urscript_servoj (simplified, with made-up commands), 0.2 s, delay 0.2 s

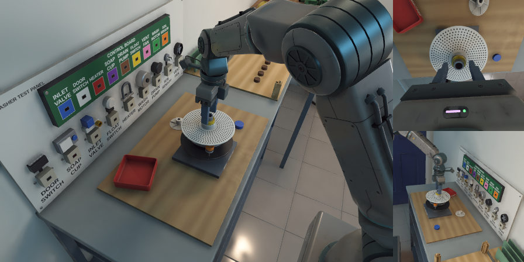R joints -8 32 -40 96 23 60 -46, 547 -186 1023, 0 -1 -100, 11 -99 1, 51. Torso joints 533. Base. Camera 275 358 1527, 36 -63 -69, -85 -53 4
servoj([-0.1431, 0.5672, -0.7060, 1.6732, 0.4099, 1.0503, -0.8026])
rq_move(137)
set_torso([0.533])
set_base([0.000, 0.000, 0.0000])

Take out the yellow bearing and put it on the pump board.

servoj([-0.1291, 0.5835, -0.6905, 1.6884, 0.4265, 1.0210, -0.8168])
